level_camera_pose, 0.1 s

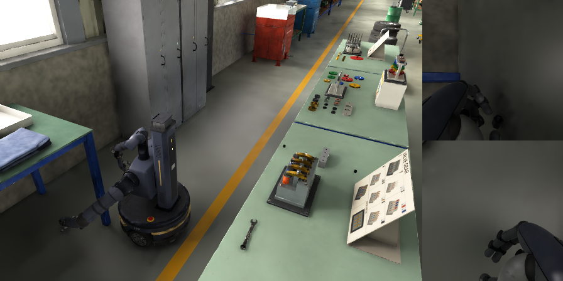R -705 1684 2227, 71 60 36, -31 73 -61, 24, tips 15 27 124, 23 66 126, 7 66 126, -10 40 66, -21 39 59. L -1096 1814 1611, -62 78 -9, 15 0 -99, 13, tips 17 -27 106, 17 -67 108, 6 -43 75, -10 -40 66, -21 -39 59. Base. Camera 1823, 1 53 85, 100 -3 0
R324921807571560536469573439024t500500500i500500500m500500500r500500500l500500500 L226954653438578491515500401013t500500500i500500500m500500500r500500500l500500500 B500500500

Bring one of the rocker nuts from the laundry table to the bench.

R324921807571560536469573439023l500501500 L226955653438578491515500401013t500499500i499500500
